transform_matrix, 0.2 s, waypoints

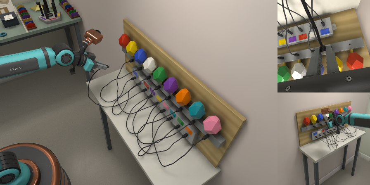R 660 249 1057, 74 26 -61, -34 94 -1, 11. Camera 682 -624 1761, 13 68 -72, 98 -18 0
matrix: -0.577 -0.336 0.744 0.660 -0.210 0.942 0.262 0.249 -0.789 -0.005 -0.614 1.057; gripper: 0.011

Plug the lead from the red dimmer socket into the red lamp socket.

matrix: -0.572 -0.362 0.736 0.671 -0.224 0.932 0.285 0.315 -0.789 -0.002 -0.614 1.046; gripper: 0.000
